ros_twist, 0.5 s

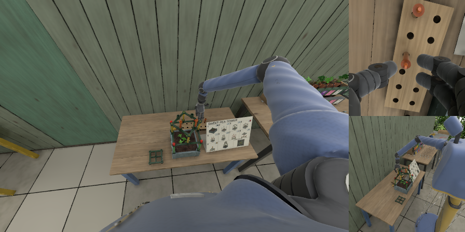R 818 -430 140, 0 -1 -100, -100 1 0, 28, tips 0 -26 177, 15 24 178, -15 25 178. Base. Camera 134 -26 1037, 63 -15 -76, -23 -97 0

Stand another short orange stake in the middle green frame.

twist: {linear: {x: 0.001, y: 0.002, z: -0.079}, angular: {x: 0.01, y: -0.02, z: 0.00}}
gripper: {position: 0.028}
thumb: {thumb_x: 0.000, thumb_y: 0.000, thumb_z: 0.000}
index: {index_x: 0.000, index_y: 0.000, index_z: 0.000}
middle: {middle_x: 0.000, middle_y: 0.000, middle_z: 0.000}
cmd_vel: {linear: {x: 0.000, y: 0.000}, angular: {z: 0.000}}
